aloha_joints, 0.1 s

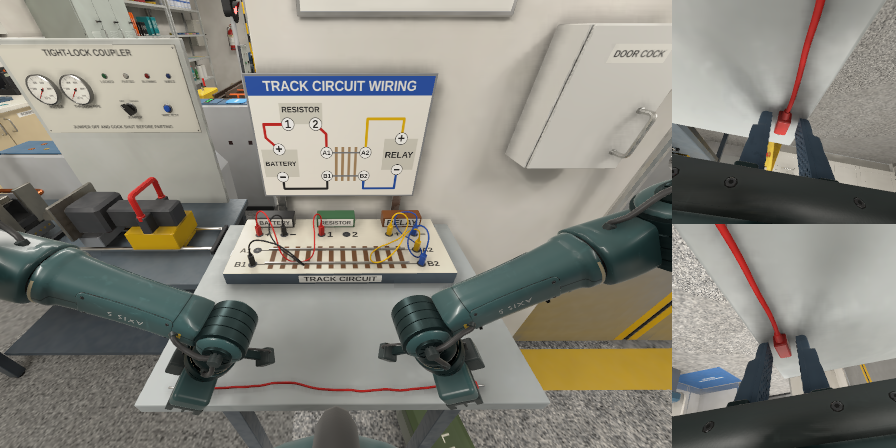R joints 94 30 -125 125 -103 94 8, 306 -223 837, 0 -55 -84, 100 0 0, 26. L joints 91 38 -124 129 -108 97 5, 300 254 836, 1 55 -83, -100 0 0, 26. Torso joints 377. Base. Head 0 37. Camera 116 0 1319, 80 0 -60, 0 -100 0
[1.597, 0.659, -2.164, 2.246, -1.892, 1.701, 0.085, 0.23, 1.641, 0.523, -2.181, 2.190, -1.794, 1.649, 0.136, 0.23, 0.377, 0.000, 0.000, 0.000, 0.001, 0.644]

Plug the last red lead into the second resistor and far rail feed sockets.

[1.592, 0.658, -2.166, 2.242, -1.898, 1.697, 0.085, 0.23, 1.636, 0.523, -2.185, 2.187, -1.800, 1.645, 0.135, 0.23, 0.377, 0.000, 0.000, 0.000, 0.000, 0.644]
